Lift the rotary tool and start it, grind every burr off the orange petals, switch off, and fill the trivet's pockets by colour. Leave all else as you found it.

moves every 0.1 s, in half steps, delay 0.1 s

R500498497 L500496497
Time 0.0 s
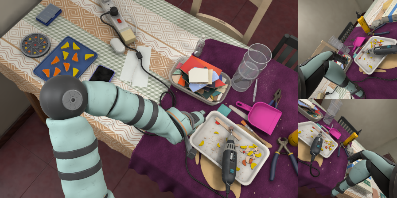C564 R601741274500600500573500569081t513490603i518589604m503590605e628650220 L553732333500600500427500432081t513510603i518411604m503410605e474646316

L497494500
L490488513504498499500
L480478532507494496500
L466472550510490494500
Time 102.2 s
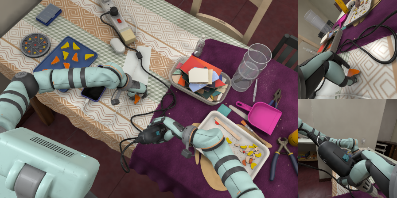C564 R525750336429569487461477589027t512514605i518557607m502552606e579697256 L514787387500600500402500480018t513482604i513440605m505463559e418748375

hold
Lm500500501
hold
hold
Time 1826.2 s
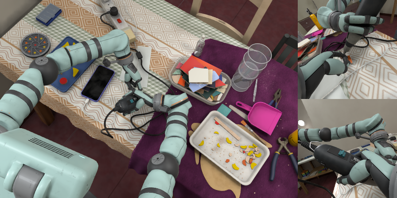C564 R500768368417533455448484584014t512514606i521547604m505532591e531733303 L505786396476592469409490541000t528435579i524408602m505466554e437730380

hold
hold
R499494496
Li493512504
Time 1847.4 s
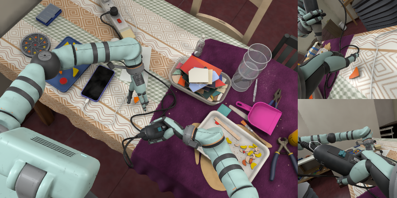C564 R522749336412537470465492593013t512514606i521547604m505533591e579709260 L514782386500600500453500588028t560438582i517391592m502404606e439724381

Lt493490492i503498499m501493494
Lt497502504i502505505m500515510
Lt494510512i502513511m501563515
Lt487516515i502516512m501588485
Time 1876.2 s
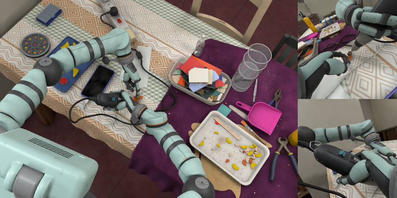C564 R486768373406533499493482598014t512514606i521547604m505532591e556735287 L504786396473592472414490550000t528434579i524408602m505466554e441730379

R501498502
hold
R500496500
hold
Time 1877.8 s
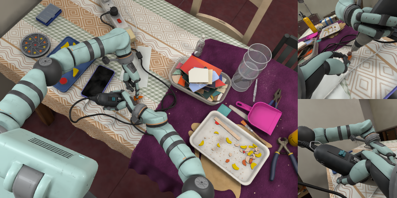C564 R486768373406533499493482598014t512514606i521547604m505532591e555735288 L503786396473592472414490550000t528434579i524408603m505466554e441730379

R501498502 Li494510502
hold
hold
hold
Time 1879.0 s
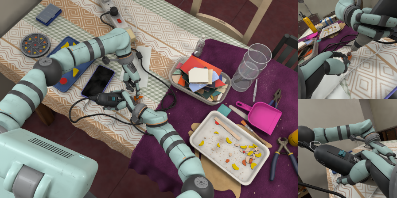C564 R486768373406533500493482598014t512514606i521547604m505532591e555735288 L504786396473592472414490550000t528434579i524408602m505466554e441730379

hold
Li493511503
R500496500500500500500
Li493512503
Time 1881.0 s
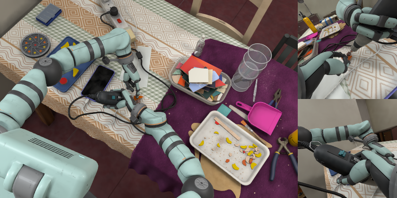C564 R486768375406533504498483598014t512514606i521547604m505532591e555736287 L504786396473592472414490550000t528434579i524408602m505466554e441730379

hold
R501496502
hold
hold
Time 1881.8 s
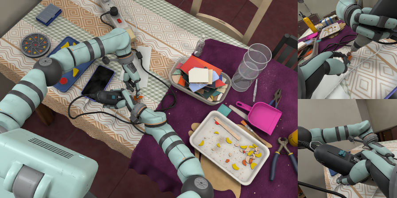C564 R486768375405532504498483598014t512514606i521547604m505532591e555736288 L504786396473592472414490550000t528434579i524408602m505466554e441730379

hold
hold
R500498500
hold
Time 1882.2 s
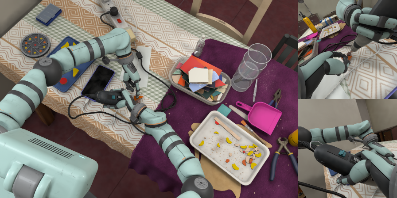C564 R486768375405532504498483598014t512514606i521547604m505532591e555736288 L504786396473592472414490550000t528434579i524408602m505466554e441730379

Li494509503
hold
R501496502
hold
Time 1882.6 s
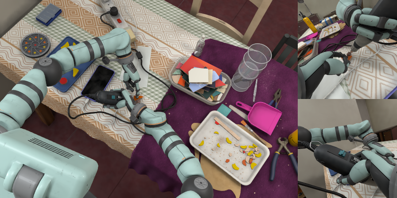C564 R486768375406533504498483598014t513514606i521547604m505532591e555736288 L503786396473592472414490550000t528434579i524408602m505466554e441730379

R500496500500500500500
hold
hold
R502496499502500499500
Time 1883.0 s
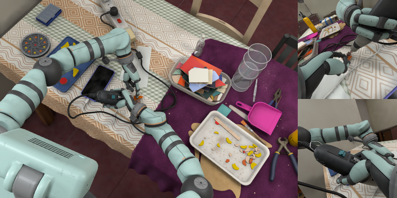C564 R486768375406532504498483599014t513514606i521547604m505532591e555736288 L503786396473592472414490550000t528434579i524407602m505466554e441730379

Li494510503
hold
R501498502
hold
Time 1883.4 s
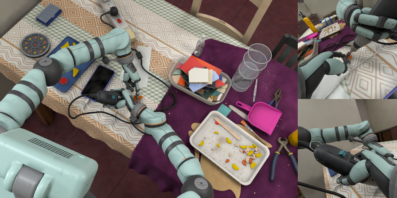C564 R486768375406533505499482598014t512514606i521547604m505532591e555736287 L503786396473592472414490550000t528434579i524407602m505466554e441730379

hold
hold
hold
hold
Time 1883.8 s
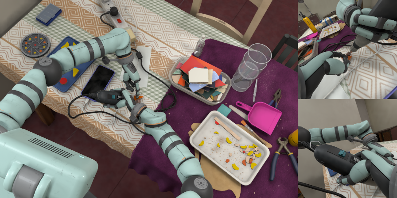C564 R486768375406533505499482598014t512514606i521547604m505532591e555736288 L503786396473592472414490550000t528434579i524407602m505466554e441730379

hold
hold
R500496500
R500496500500500500500 Li494510502
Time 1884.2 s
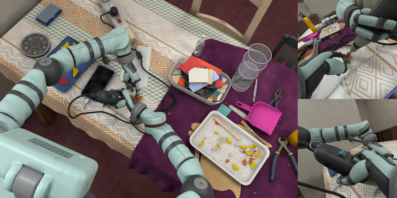C564 R486768375406533505499482598014t512514606i521547604m505532591e555736288 L503786396473592472414490550000t528434579i524407602m505466554e441730379

hold
hold
R501496502 Li494511503
R500496503500500500500
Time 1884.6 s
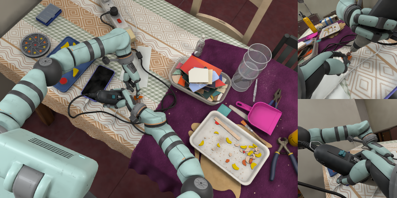C564 R486768376406533505499483598014t512514606i521547604m505532591e555736287 L504786396473592472414490550000t528434579i524408601m505466554e441730379

R500496503500502500500 Li494512503
hold
R500496500502502499500
R498494501
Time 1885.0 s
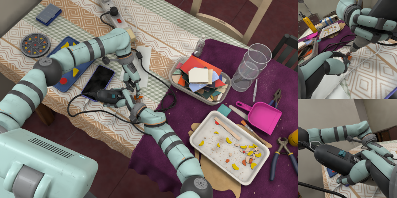C564 R486768376406532506501483599014t512514606i521547604m505532591e555737288 L504786396473592472414490550000t528434579i524408601m505466554e441730379

R500494503500502500500 Li494512504
R500496503500502500500
hold
Li494511503
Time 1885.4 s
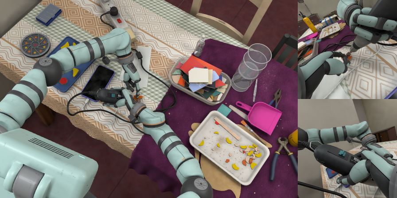C564 R486768377406532508503483598014t512514606i521547604m505532591e555737287 L504786396473592472414490550000t528434579i524408602m505466554e441730379

hold
hold
R501496502 Li494510503
hold
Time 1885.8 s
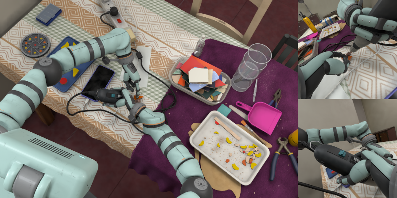C564 R486768377406532509503483598014t512514606i521547604m505532591e555737287 L504786396473592472414490550000t528434579i524408602m505466554e441730379

hold
hold
R500496500500500500500
hold
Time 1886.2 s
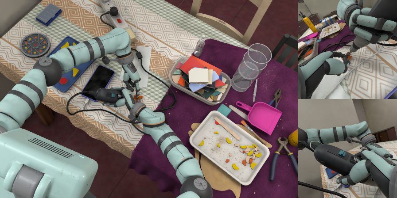C564 R486768377406533509503483598014t512514606i521547604m505532591e555737287 L504786396473592472414490550000t528434579i524408602m505466554e441730379

hold
hold
hold
R501498502502500499500
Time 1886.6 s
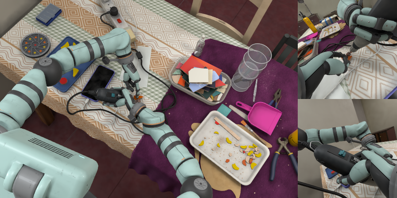C564 R486768377406532509503483598014t512514606i521547604m505532591e555737287 L504786396473592472414490550000t528434579i524408602m505466554e441730379

hold
hold
hold
hold
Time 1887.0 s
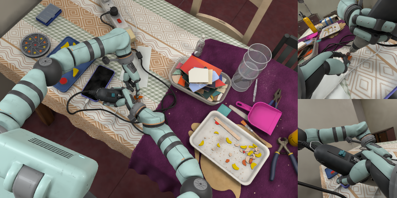C564 R486768377406533510504482598014t512514606i521547604m505532591e554737287 L504786396473592472414490550000t528434579i524408602m505466554e441730379

hold
hold
hold
hold
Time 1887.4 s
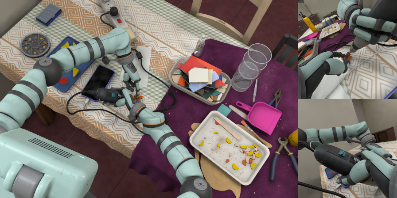C564 R486768377406533510504482598014t512514606i521547604m505532591e554737287 L504786396473592472414490550000t528434579i524408602m505466554e441730379

hold
hold
R501496502500500500500
hold
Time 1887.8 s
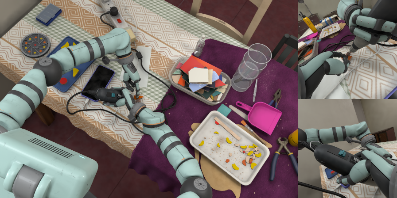C564 R486768377406533510504482598014t512514606i521547604m505532591e554737287 L504786396473592472414490550000t528434579i524408602m505466554e441730379

hold
hold
hold
hold
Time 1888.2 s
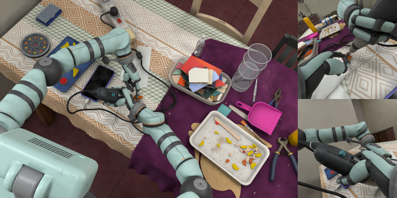C564 R486768378406532510505483598014t512514606i521547604m505532591e554737287 L504786396473592472414490550000t528434579i524408602m505466554e441730379

Li495510502
hold
hold
Li494511503
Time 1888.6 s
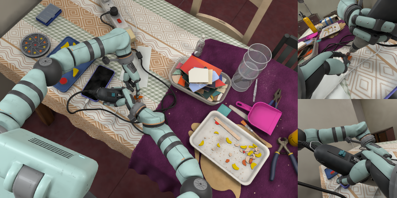C564 R486768378406532510505483598014t512514606i521547604m505532591e554737287 L504786396473592472414490550000t528434579i524408602m505466554e441730379

R500496500 Li494510503
hold
hold
R501496502502500499500
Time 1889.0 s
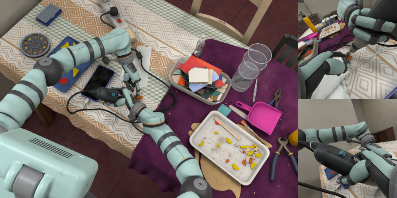C564 R486768378406532510505483598014t512514606i521547604m505532591e554737287 L504786396473592472414490550000t528434579i524408601m505466554e441730379

R500496503 Li494511504
R498496501500500500500
R498496501500502500500
hold
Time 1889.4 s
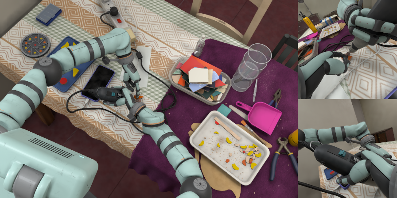C564 R486768378406533511506483598014t513514606i521547604m505532591e554738287 L504786396473592472414490550000t528434579i524408602m505466554e441730379

hold
R500496500
hold
R500496500500500500500
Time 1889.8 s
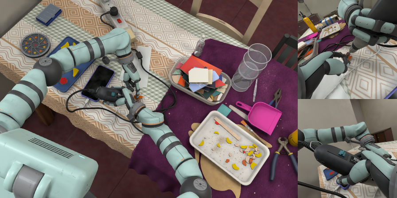C564 R486768378406533512507483598014t513514606i521547604m505532591e554738287 L504786396473592472414490550000t528434579i524408602m505466554e441730379

hold
R501496502
hold
R500496500
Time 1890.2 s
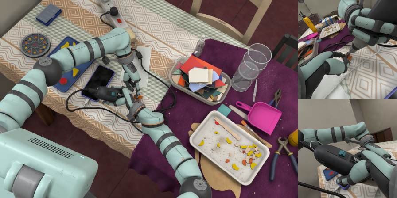C564 R486768379406532513507483598014t513514606i521547604m505532591e554738287 L504786396473592472414490550000t528434579i524408602m505466554e441730379

hold
Li494510502
hold
hold
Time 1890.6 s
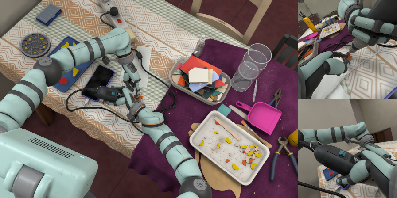C564 R486768379406532513507483598014t513514606i521547604m505532591e554738287 L504786396473592472414490550000t528434579i524408602m505466554e441730379

R500496500502500499500
Li494511503
hold
R501496502
